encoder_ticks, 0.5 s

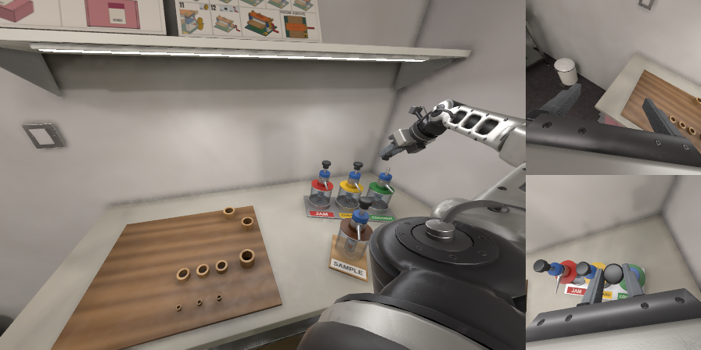R joints 70 119 -75 58 -64 56 -26, 167 -832 1130, 51 -39 -77, -61 -79 0, 32. L joints 129 81 -116 139 -123 56 59, 450 247 1169, 82 -17 -54, -20 -98 1, 110. Torso joints 470. Base. Head -48 29. Camera 101 -67 1370, 59 -65 -48, -74 -67 0
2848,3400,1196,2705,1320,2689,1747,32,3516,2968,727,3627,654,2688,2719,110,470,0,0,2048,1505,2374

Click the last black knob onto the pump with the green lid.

2826,3378,1132,2668,1302,2603,1854,23,3516,2968,728,3627,654,2688,2719,110,470,0,0,2048,1505,2374
